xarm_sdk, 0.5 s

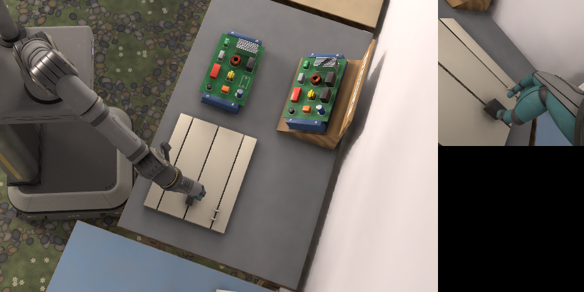R 459 -360 57, 0 1 -100, 92 -39 0, 17, tips 12 19 104, 13 60 105, 5 36 62. Base. Camera 437 -818 1687, 6 34 -94, 100 -6 4
arm.set_servo_cartesian([459.4, -360.3, 56.5, -179.9, -0.3, 67.1])
arm.set_gripper_position(180)
arm.move_thumb(12.2, 18.6, 104.5)
arm.move_index(12.8, 60.1, 105.2)
arm.move_middle(5.4, 36.3, 62.0)
base.move(0.0, 0.0, 0.0)

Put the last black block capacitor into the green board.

arm.set_servo_cartesian([457.8, -363.9, 44.8, -180.0, -0.1, 67.1])
arm.set_gripper_position(185)
arm.move_thumb(12.3, 18.4, 104.5)
arm.move_index(12.8, 60.0, 105.1)
arm.move_middle(5.4, 36.4, 62.2)
base.move(0.1, 0.1, 0.0)
